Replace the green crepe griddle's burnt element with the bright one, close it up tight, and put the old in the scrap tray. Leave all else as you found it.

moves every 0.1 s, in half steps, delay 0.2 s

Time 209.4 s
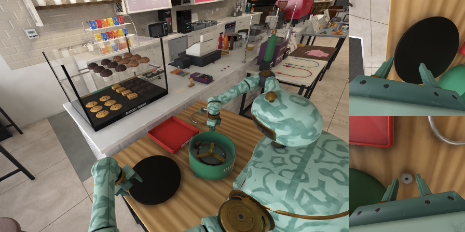C537 R548679437500600500544500590045e615596446 L444671344522595521568469567069e460624266

R495414470500510500500
R487434440500512500500
R483460417499512498500e469466479
R481484405499512498500
R480498401500514500500
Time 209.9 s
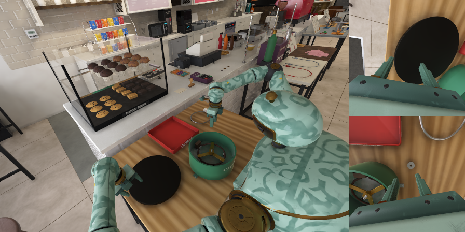C537 R547656430499600500551500586045e617585442 L444671344522595521568469567069e460624266

R478504399500512500500
R478506399498512501500
R478510399497514500500
R480518411497516500500
R485532431498518501500
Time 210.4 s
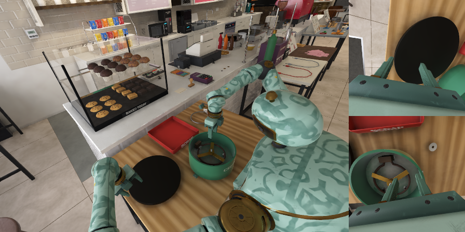C537 R541654404500600501561500579045e603580436 L444671344522595521568469567069e460624266

R492544457498514501500
R497550481498508501500e472518498
R499544496
R500532500
R500520500
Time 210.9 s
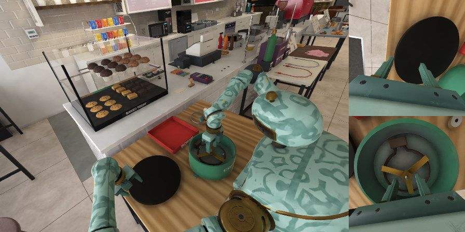C537 R537662389500600500571500571045e589582432 L444671344522595521568469567069e460624266

hold
hold
R502498499500500500460
R502498499500500500460
R500500500500500500470
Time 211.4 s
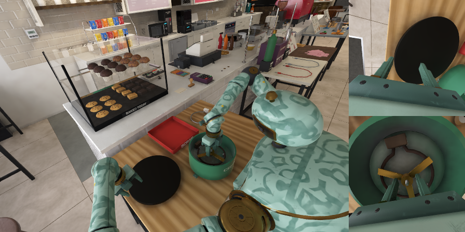C537 R537669389500600500571500570045e587585433 L444671344522595521568469567069e460624266

hold
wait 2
R502492499
R502484499
R502466499
R503448500
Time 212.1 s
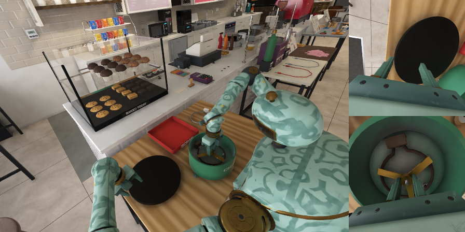C537 R537668389500600500571500570029e587584433 L444671344522595521568469567069e460624266

R507432505
R517428514
R541452538
R564482561
R573500571e599508531
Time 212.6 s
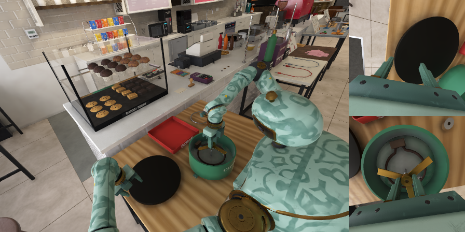C537 R539654390500600500571500570029e595578432 L444671344522595522568469567069e460624266

R576504575e602514525
R575506573e602520520
R576506572e604534518
R577506573e604552518
R576506575e601562512
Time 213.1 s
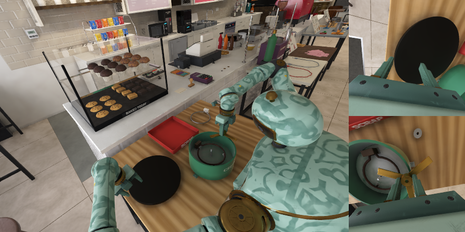C537 R558653409499600499571501570029e622581440 L444671344522595522568469567069e460624266

R576508575e597570505
R572516570e588570497
R555544553
R535574533
R516590515
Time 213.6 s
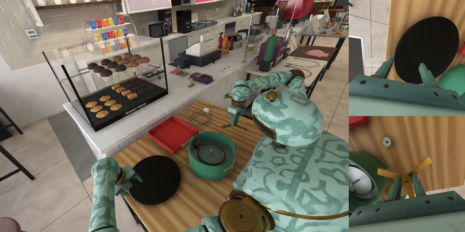C537 R576655427499600499571501570029e649599442 L444671344522595522568469567069e460624266

R504592505
R500580500
R502564499
R502542499
R500524500
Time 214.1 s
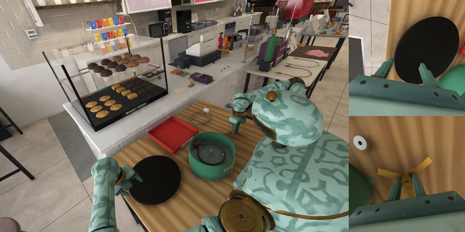C537 R582678433501600499571500570029e652609443 L444671344522595521568469567069e460624266

R500510500
hold
hold
R502500499501500502524
hold
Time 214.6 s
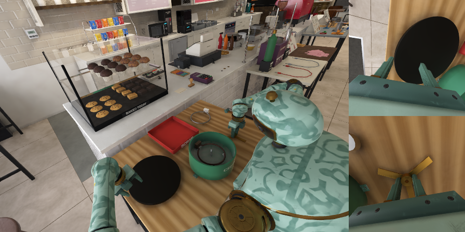C537 R582684433500600499571500570029e651611444 L444671344522595521568469567069e460624266

hold
hold
R500490500
R500472500
R500446500501500502500
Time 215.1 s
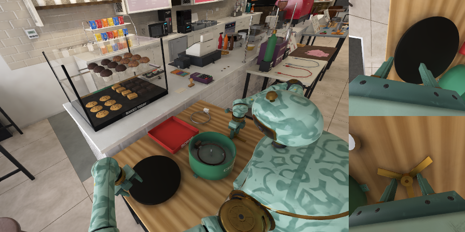C537 R582684433500600500571500570053e652611444 L444671344522595521568469567069e460624266

R500420500504500505500
R493406495509500508500
R482402489512500511500
R459418477513500512500
R432448461513500512500
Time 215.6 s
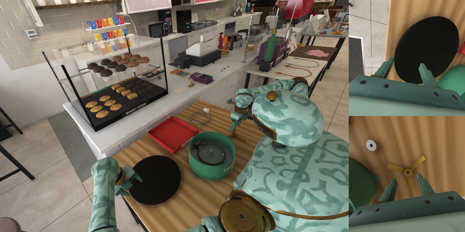C537 R581665433495600505571500570053e655608442 L444671344522595521568469567069e460624266

R413476449512500511500
R406490444511498512500
R406496444512498514500
R407496443512500514500
R406496441509500513500
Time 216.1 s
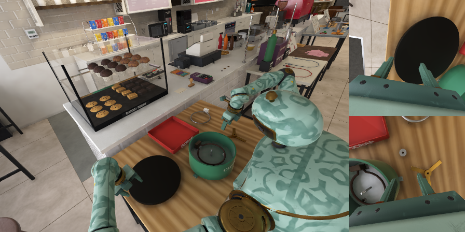C537 R560655421484597517571499570053e636595445 L444671344522595521568469567069e460624266

R405498443509500513500
R405500443510498515500
R405504443513498515500
R421522455514500517500
R446550475517500520500
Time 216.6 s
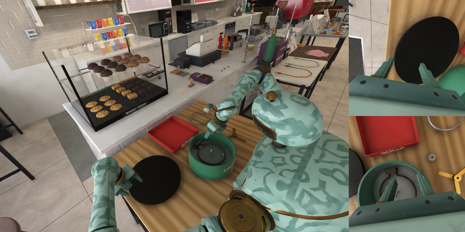C537 R535655406473592528571499570053e603588441 L444671344522595521568470567069e460624266

R466562498514498517500
R477558510506498510500
R482544513
R486532512
R492518507
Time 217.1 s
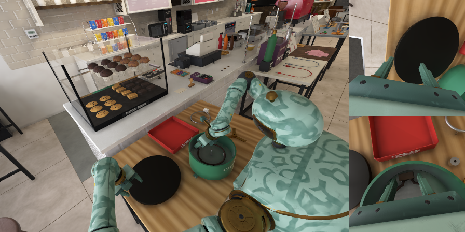C537 R523666403463585537571500570053e585591435 L444671344522595521568469567069e460624266

hold
R501502502
R503500500500500500460
R502500499500500500460
R500498500500500500460
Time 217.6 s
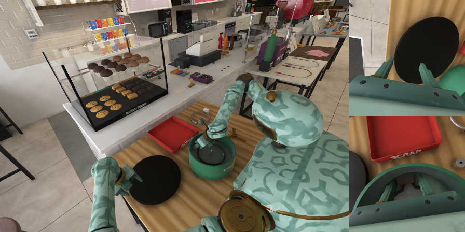C537 R521671405463585537571500570053e584595436 L444671344522595522568469567069e460624266

R500498500500500500490
R500498500500500500490
R502498499500500500490
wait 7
R500498497
hold
hold
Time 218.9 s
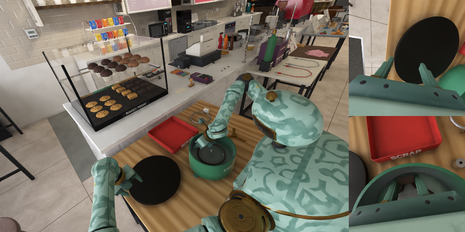C537 R521671405463585537571500571039e584595436 L444671344522595521568469567069e460624266

hold
R503490500
R502480499
R502464499
R502448499
R502430499
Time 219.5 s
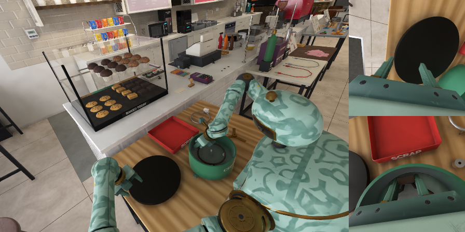C537 R521669405463585537571500571039e584593436 L444671344522595521568469567069e460624266

R498418501
R485420519500498500500
R468434536500494500500
R448466556500492500500
R436494569501490502500
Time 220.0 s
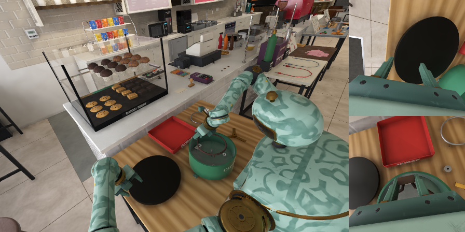C537 R520651406462585537570500571039e591584434 L444671344522595522568469567069e460624266

R431508576501490502500
R431508576501490502500
R431508576501488502500
R430508575501488502500
R430510575500490503500
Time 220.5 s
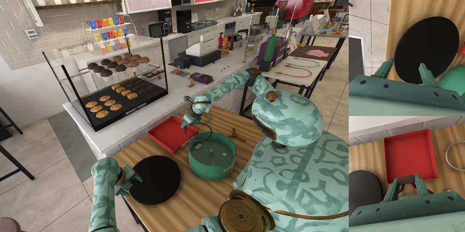C537 R503648425460585533564500577039e590589436 L444671344522595521568469567069e460624266

R430510575500490503500
R431510576501488502500
R433516572501490502500
R447542557501492502500
R465568539501494502500
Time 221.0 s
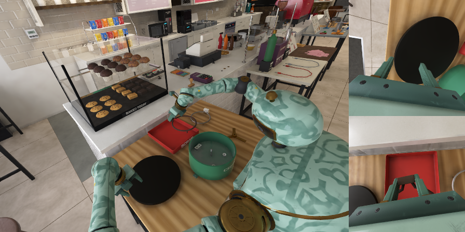C537 R486651444457585529556501583039e580599435 L444671344522595521568470567069e460624266

R482584519
R494588505
R500580497
R503564497
R502542499
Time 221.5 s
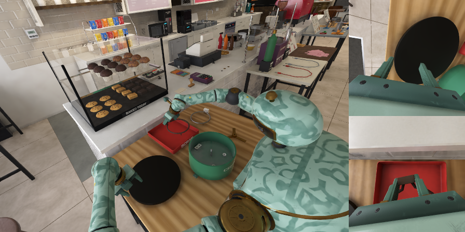C537 R475669455455585527551500586039e571613433 L444671344522595521568469567069e460624266

R502522499
R502510496
hold
R502498499
hold
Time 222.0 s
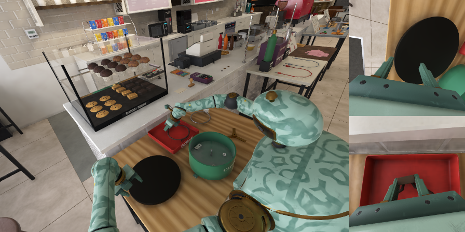C537 R475680455455585527551500586039e571619433 L444671344522595521568469567069e460624266

R500498500500500500514
hold
R502498499
hold
R504496499
R509484495
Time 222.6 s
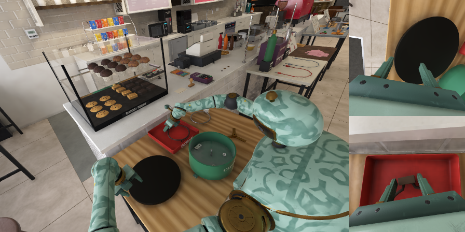C537 R475680455455585527551500586053e571619432 L444671344522595521568469567069e460624266

R517468493500508500509
R530456498500534500500
R545450509500560500500
R565462531500568500500
R586480552499564498500
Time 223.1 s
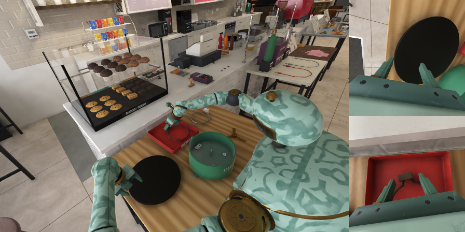C537 R479674454458585532560500580062e573613434 L444671344522595521568469567069e460624266

R596492565499556498500
R596494565499548498500
R597492562500546497500
R597494562500544497500e547492523
R597494562500544500500
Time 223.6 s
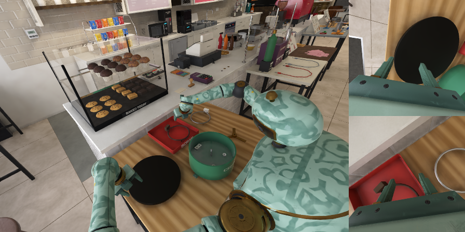C537 R500668468480585549593501536062e582604438 L444671344522595521568469567069e460624266

R597494562500544500500
R597492562499546498500
R597496559499550498500
R594500556500560500500
R586504550502568499500
